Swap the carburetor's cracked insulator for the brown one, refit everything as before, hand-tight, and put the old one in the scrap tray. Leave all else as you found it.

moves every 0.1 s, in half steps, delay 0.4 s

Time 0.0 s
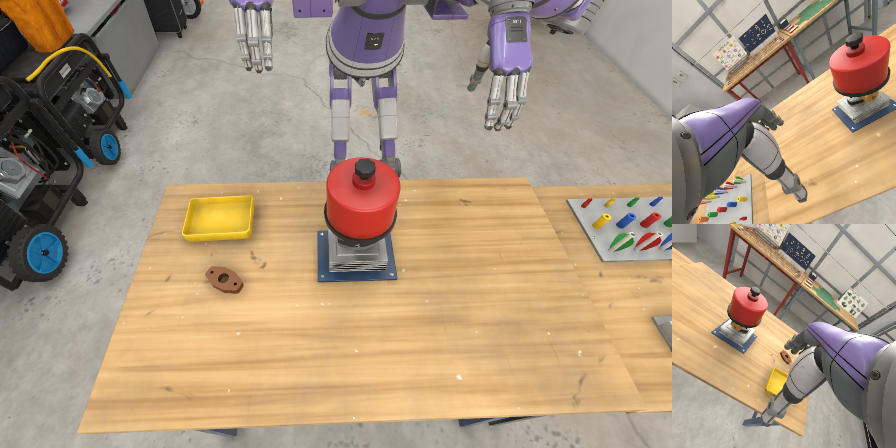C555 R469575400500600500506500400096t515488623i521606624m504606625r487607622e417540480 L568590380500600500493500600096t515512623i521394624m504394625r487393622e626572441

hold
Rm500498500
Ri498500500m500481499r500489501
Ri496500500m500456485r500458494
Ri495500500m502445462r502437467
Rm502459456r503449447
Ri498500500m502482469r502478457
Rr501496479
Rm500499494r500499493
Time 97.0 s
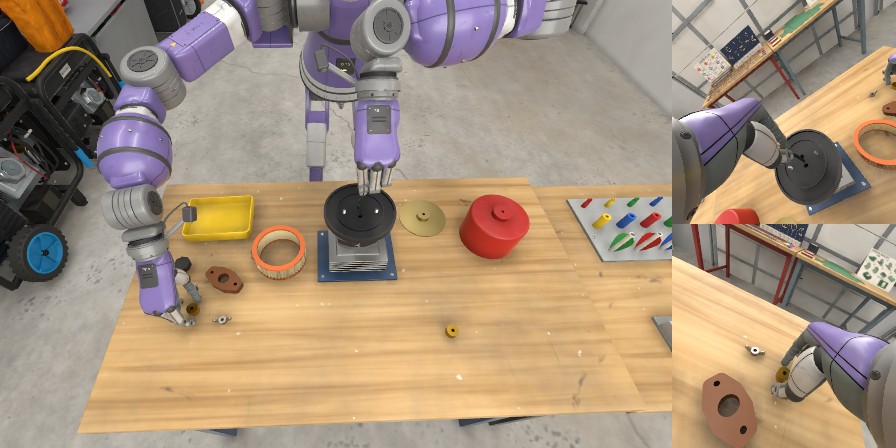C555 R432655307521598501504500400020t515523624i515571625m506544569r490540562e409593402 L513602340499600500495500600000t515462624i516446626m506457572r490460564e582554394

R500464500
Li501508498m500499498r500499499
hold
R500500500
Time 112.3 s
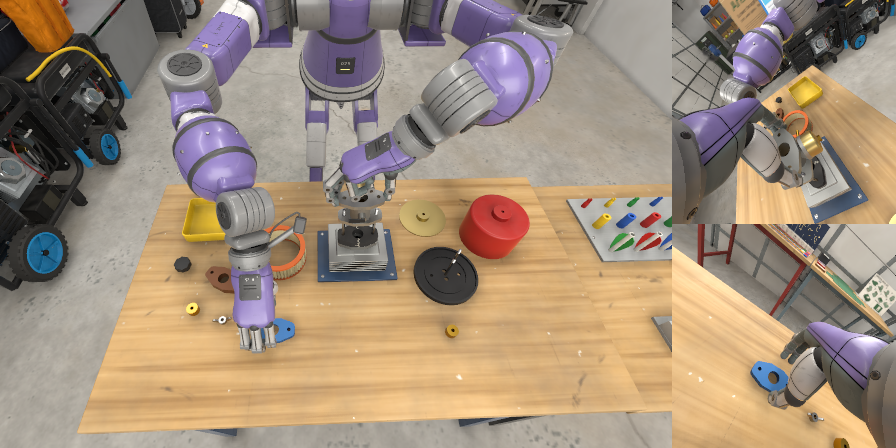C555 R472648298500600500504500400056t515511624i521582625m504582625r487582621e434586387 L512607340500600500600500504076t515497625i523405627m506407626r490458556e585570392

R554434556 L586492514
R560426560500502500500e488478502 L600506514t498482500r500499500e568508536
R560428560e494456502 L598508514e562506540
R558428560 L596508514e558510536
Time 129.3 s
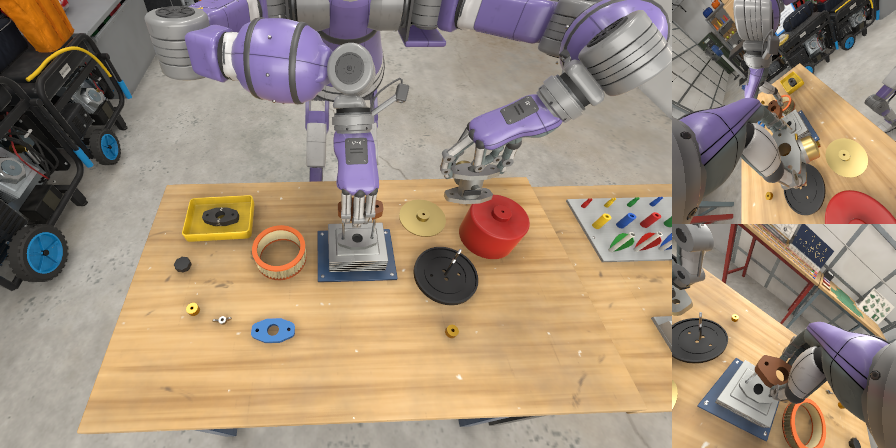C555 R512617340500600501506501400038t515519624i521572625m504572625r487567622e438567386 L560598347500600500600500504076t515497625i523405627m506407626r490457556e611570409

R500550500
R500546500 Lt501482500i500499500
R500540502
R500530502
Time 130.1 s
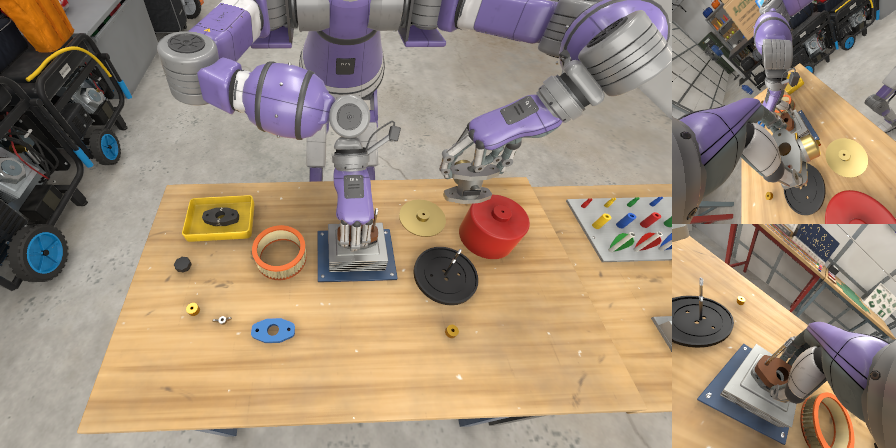C555 R512636340500600501506501400038t515519624i521572625m504572625r487567622e438577385 L560598347500600500600500504076t515496625i523404627m506407626r490457556e611570409

Rt500509498i500495499m500497499r500499500
Rt501500500i500499500m500499500r500499500
Rt500499500i500501500m500501500r500501500
Rt500499500i500502500m500502500r500502500 Lt499483499i500502500
Rt500499500i500503500m500503500r500503500
Rt500498500i500503500m500503500r500504500
Rt500493500i500508500m500508500r500512500
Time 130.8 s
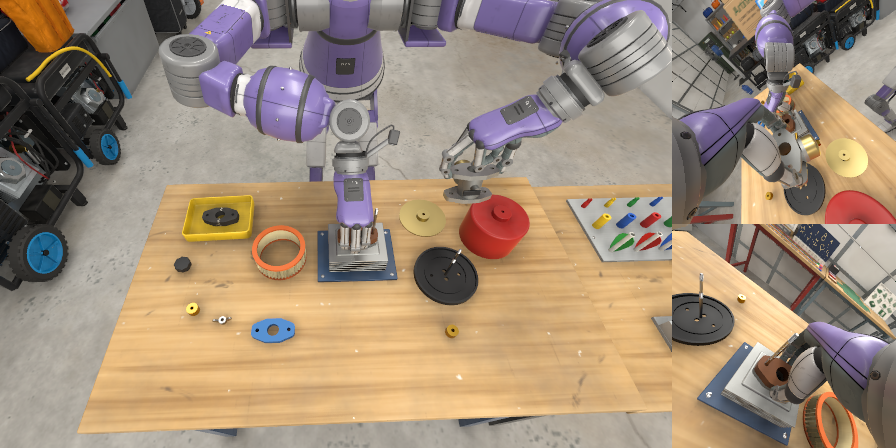C555 R512638340500600501506501400040t515517625i521573625m504573625r487567622e438579385 L560598347500600500600500504076t516496625i523404627m506407626r490457556e611570409

Rt500494500r500513500
Rt500496500
Rt500499500
hold
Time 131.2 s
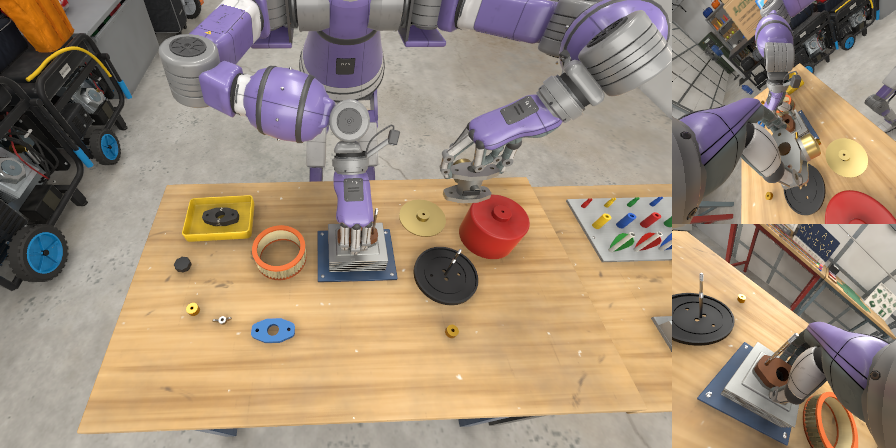C555 R512638340500600501506501400045t515516625i521576625m504576625r487571622e438579385 L560598347500600500600500504076t516496625i523404627m506407626r490457556e611570409

hold
R500486500t500501500
R500460500
R500428500e498456502
R500404502 Lt498483500m500515499
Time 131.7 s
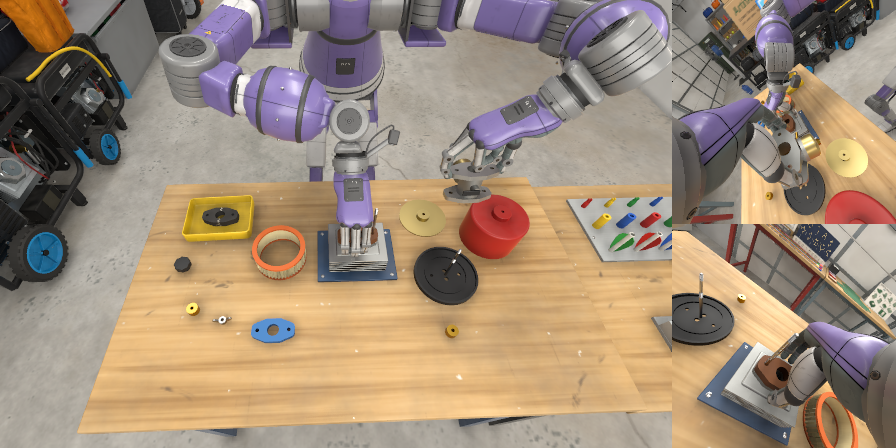C555 R512638340500600501506501400057t515511625i521582625m504582625r487583622e438579385 L560598347500600500600500504076t516496625i523404627m506406626r490457556e611570409

R492394494
R476398478
R456430456 L496498500
R438482440500502500500e468496512 L490498498
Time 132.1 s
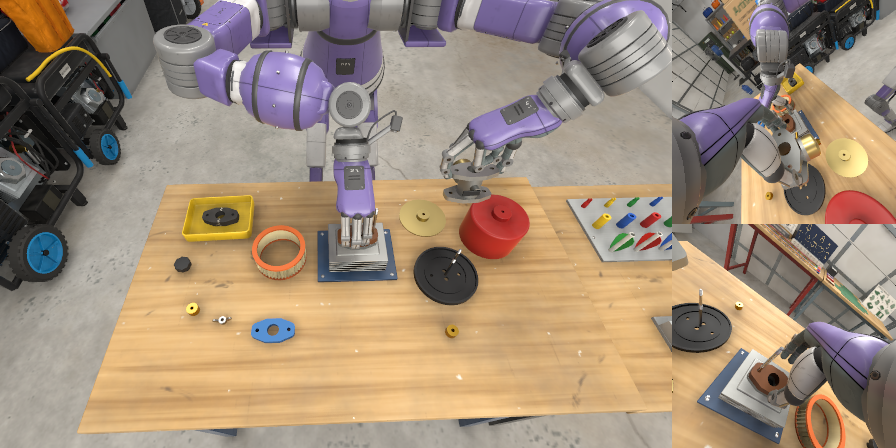C555 R512627339501600501506501400056t515511625i521582625m504582625r487583622e438575386 L560598347500600500600500504076t516496625i523404627m506407626r490457556e611570409

R430532432e470518508 L478496498
R430560434e472532506 L468494496500502502500
R434572438498500500500 L452492496
R436576438 L438492496
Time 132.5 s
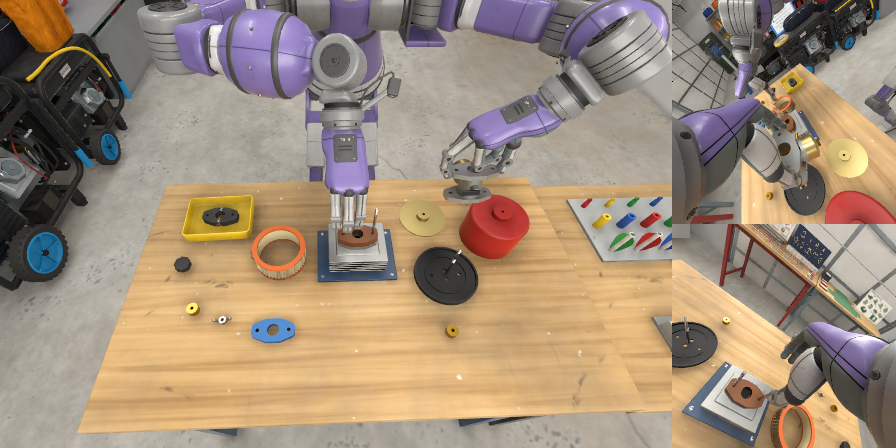C555 R506610334500600501506501400056t515511625i521582625m504582625r487583622e435566387 L560598347500600500600500504076t514496625i523405627m506406626r490457556e611570409

R434578436498502502500 L422490496500500502500
R436576436 L412488494e460490468
R438574440498502500500 L408488492500502502500t501483500e454484468
R438574440 L402488492e448486466
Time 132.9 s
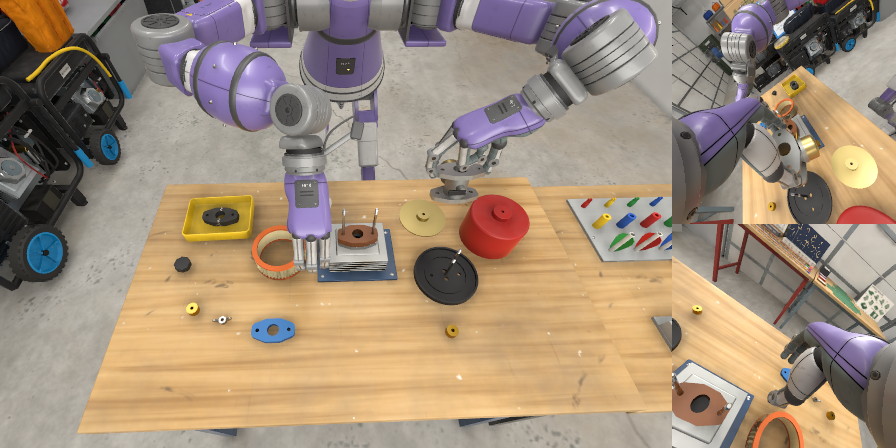C555 R492622320500600501505501400056t515512625i521582625m504582625r487583622e429571389 L552597347499600500600501503076t514496625i523405627m506406626r490457556e609569407

R446562448 L406494492e448488470
R458550458 L412502494500500502500
R474532476 L428512496500500504500
R490510488 L444516496
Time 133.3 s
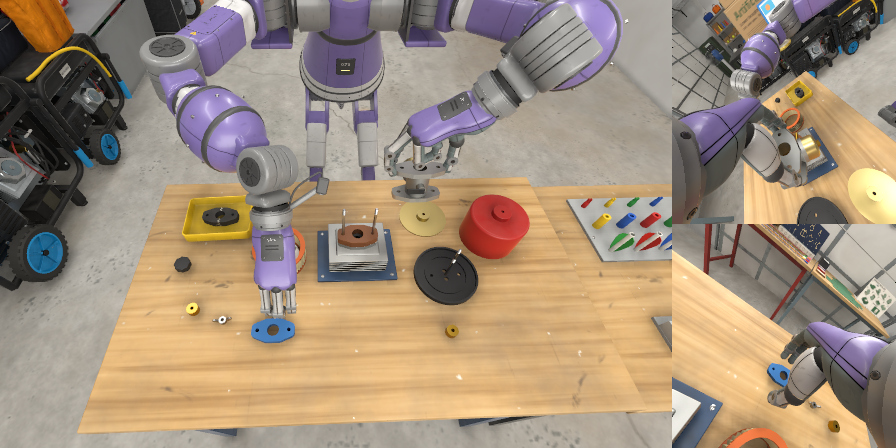C555 R480636309500600501504501400056t515512625i521582625m504582625r487583622e428581389 L536596346499600500600501503076t514496625i523405627m506406626r490457556e601568401

L464522498
L478524498
L490522500
L496516500
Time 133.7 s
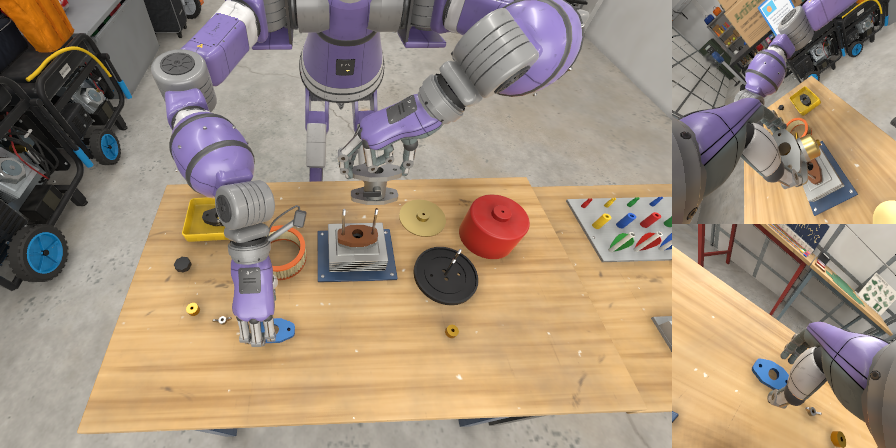C555 R471647300500600501504501400056t515512625i521582625m504582625r487583622e431587388 L517597344497600501600503502076t515496625i523404627m506406626r490457556e591567395

L500508500
hold
hold
hold
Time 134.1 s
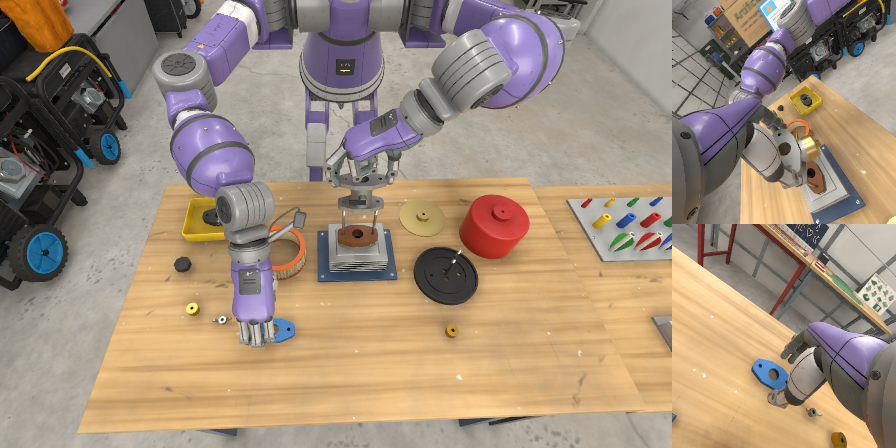C555 R471647300500600500504500400056t515512625i521582625m504582625r487583622e431587388 L513601344497600500600503502076t515496625i523404627m506406626r490457556e588569393

L500500500
L502502500500500498500
L502506500
L500506500
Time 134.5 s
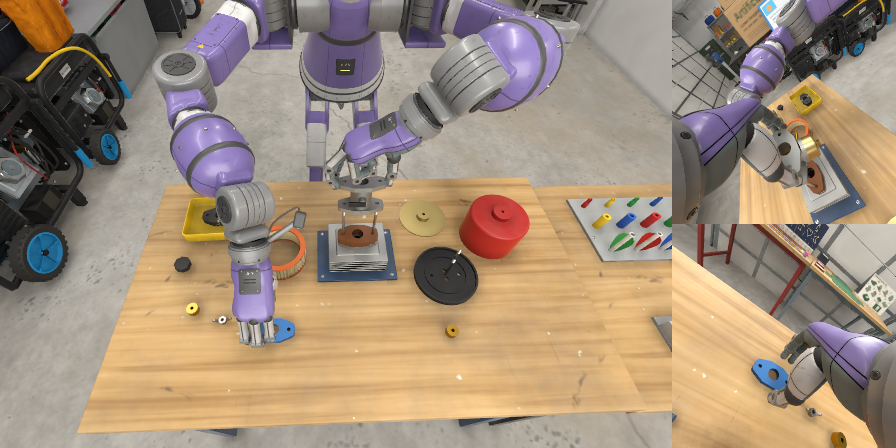C555 R471647300500600500504500400056t515512625i521582625m504582625r487583622e431587388 L513602344497600500600503502076t515496625i523404627m506406626r490457556e588570393

L500504498
L500502498502500500500
L500502496504500500500
L500502494508500500500
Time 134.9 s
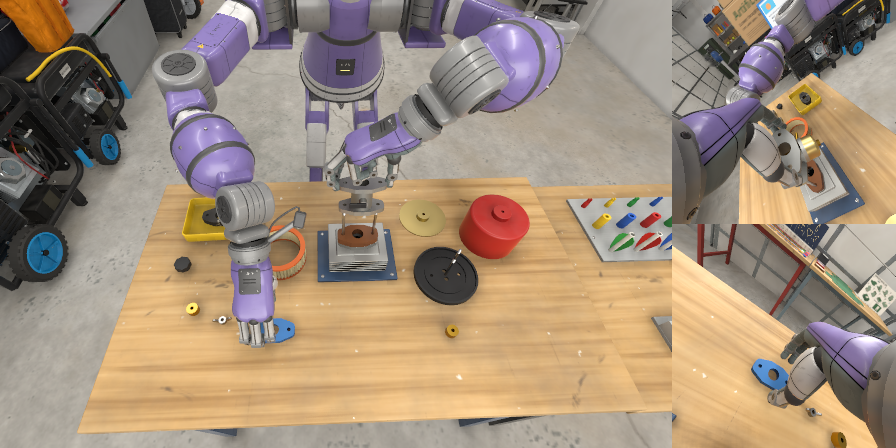C555 R471647300500600500504500400056t515512625i521582625m504582625r487583622e431587388 L513603344497600500600503502076t515496625i523404627m506406626r490457556e588570393

L500500492510500500500
L500500492512500500500
L500500492512500500500
L500500490512500500500
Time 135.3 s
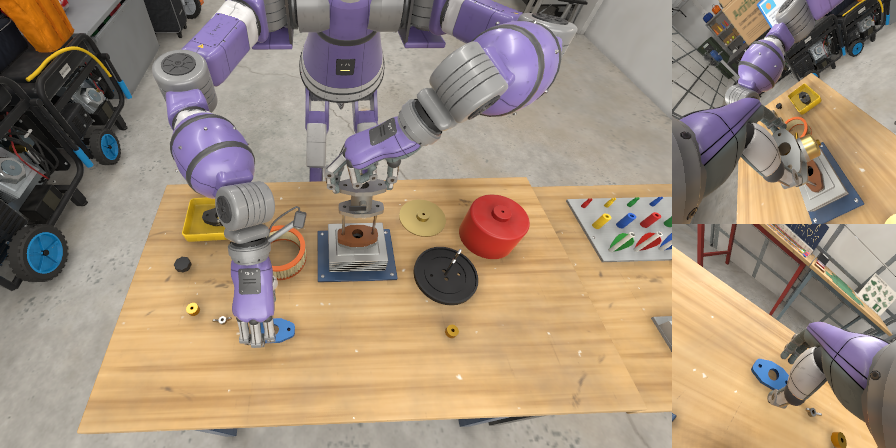C555 R471647300500600500504500400056t515512625i521582625m504582625r487583622e431587388 L513604343497600502600502502076t515496625i523404627m506406626r490457556e587571392

L500500490510500500500
L500502492508500500500
L500502494
L500500498502500500500
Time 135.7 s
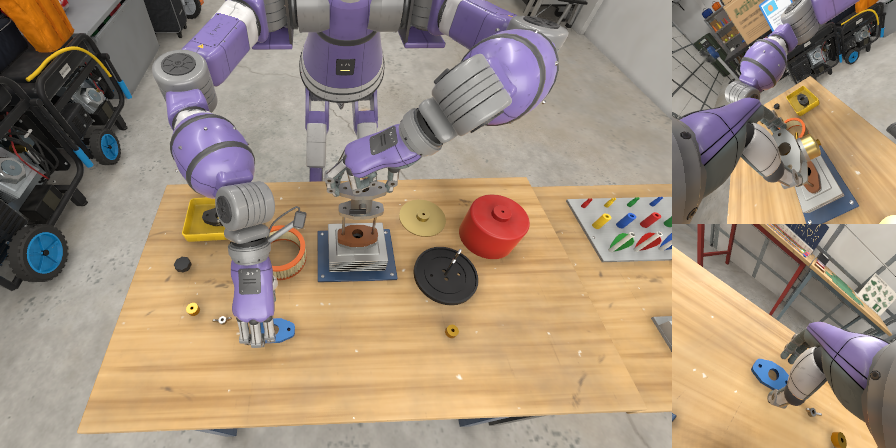C555 R471647300500600500504500400056t515512625i521582625m504582625r487583622e431587388 L513604342497599511600502503076t515496625i523404627m506406626r490457556e583571391

hold
hold
hold
L500518498502500500500t498483500i501502501e500504502
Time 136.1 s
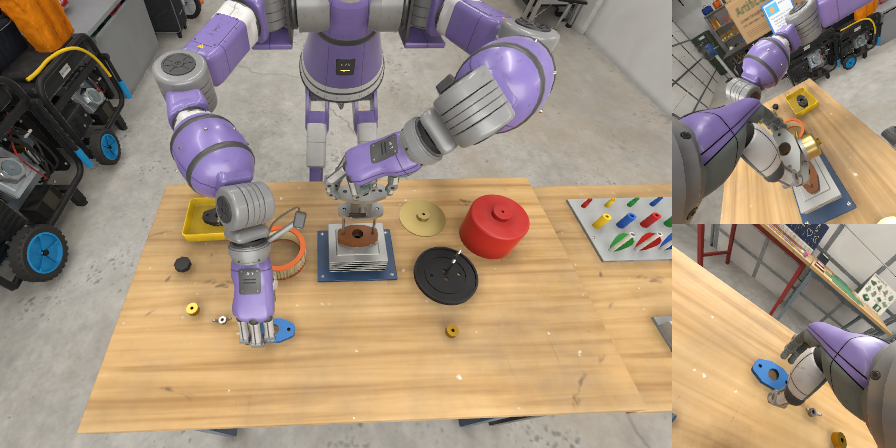C555 R471647300500600500504500400056t515512625i521582625m504582625r487583622e431587388 L513605340497599515600502503076t516496625i523404627m506406626r490457556e579572389

L500538498504500500500e498514498
L500548498e498520496
L500544500e502522498
R500496500498500500500 L500526500
